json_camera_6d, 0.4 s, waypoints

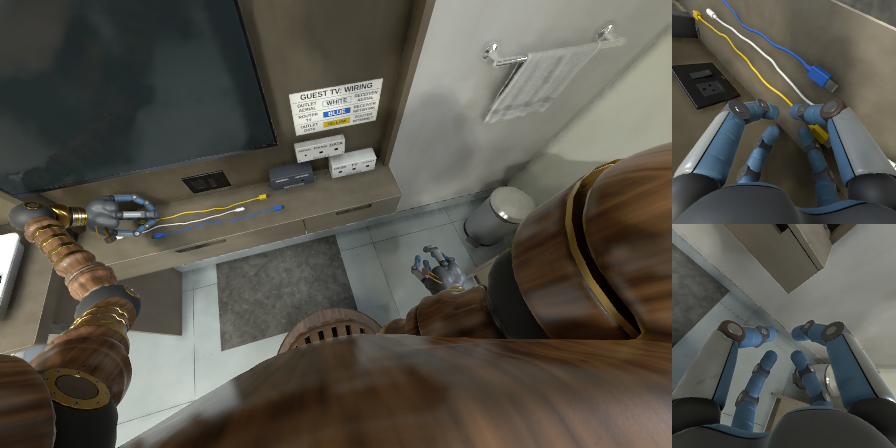R 331 122 913, -15 -48 87, 98 -21 5, 38, tips 0 -29 179, 29 0 179, 0 28 179, -28 0 179. L -692 -33 932, 50 -5 86, 6 100 2, 29, tips 0 25 178, 23 0 178, 0 -24 178, -40 6 183. Base. Camera 870, 0 -45 -89
{"right": {"position": [0.331, 0.122, 0.913], "rotation": [-0.156, -0.854, -0.496, 0.976, -0.209, 0.053], "gripper": 0.038, "thumb": [0.000, -0.029, 0.179], "index": [0.029, 0.000, 0.179], "middle": [0.000, 0.028, 0.179], "ring": [-0.028, 0.000, 0.179]}, "left": {"position": [-0.692, -0.033, 0.932], "rotation": [0.864, -0.044, -0.502, 0.064, 0.998, 0.023], "gripper": 0.029, "thumb": [0.000, 0.025, 0.178], "index": [0.023, 0.000, 0.178], "middle": [0.000, -0.024, 0.178], "ring": [-0.040, 0.006, 0.183]}, "base": [0.000, 0.000, 0.000]}

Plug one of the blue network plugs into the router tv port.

{"right": {"position": [0.331, 0.122, 0.913], "rotation": [-0.155, -0.854, -0.497, 0.976, -0.209, 0.054], "gripper": 0.038, "thumb": [0.000, -0.029, 0.179], "index": [0.029, 0.000, 0.179], "middle": [0.000, 0.029, 0.179], "ring": [-0.029, 0.000, 0.179]}, "left": {"position": [-0.689, -0.037, 0.925], "rotation": [0.862, -0.044, -0.505, 0.064, 0.998, 0.022], "gripper": 0.038, "thumb": [0.000, 0.029, 0.179], "index": [0.029, 0.000, 0.179], "middle": [0.000, -0.029, 0.179], "ring": [-0.029, 0.001, 0.179]}, "base": [0.000, 0.000, -0.001]}
